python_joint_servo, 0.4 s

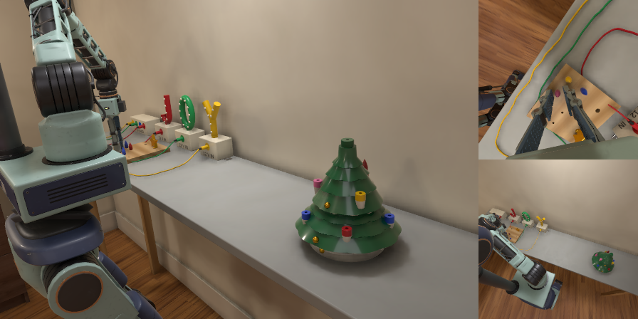R joints -77 53 -24 83 25 49 83, 307 508 44, 1 0 -100, 61 79 0, 26. Torso joints 381. Base. Camera -198 -901 438, 57 76 -32, 78 -62 -8
arm.servo_j([-1.338, 0.926, -0.413, 1.441, 0.429, 0.862, 1.447])
arm.gripper.move(0.026)
torso.move(0.381)
base.move(0.000, 0.000, 0.000)

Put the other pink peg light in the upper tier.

arm.servo_j([-1.337, 0.932, -0.410, 1.442, 0.431, 0.853, 1.445])
arm.gripper.move(0.009)
